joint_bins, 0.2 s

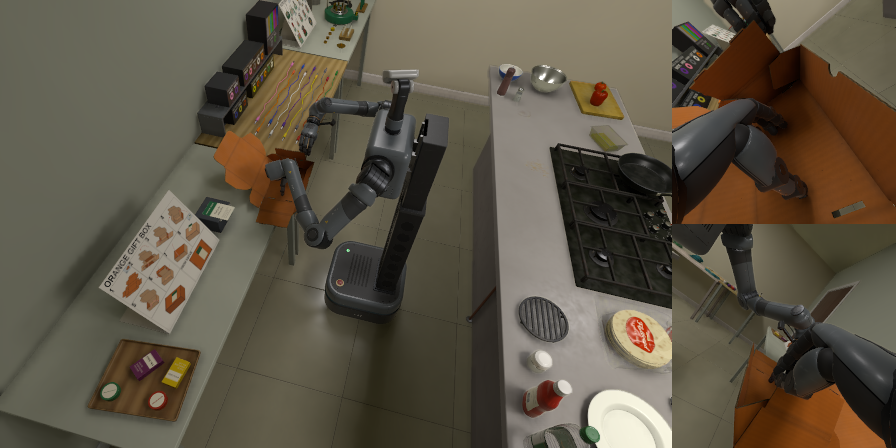R joints 3 58 -6 129 118 -60 -56, 411 -103 990, 3 57 -82, 4 82 57, 0, tips 16 40 123, 24 51 124, 6 50 124, -13 51 121. L joints 29 40 -40 115 67 -71 -27, 487 33 878, 2 -1 -100, -13 99 -1, 84, tips 17 3 124, 28 -97 125, 6 -97 124, -17 -97 121. Torso joints 659. Base. Camera 59 1212 2161, 8 -62 -78, -97 -22 7

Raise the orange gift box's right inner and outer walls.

116 125 152 116 151 109 113 0 128 128 128 128 128 128 128 128 128 128 128 128 128 128 128 128 128 128 128 182 128 128 128 128 128 128 128 128 128 128 128 128 128 128 128 128
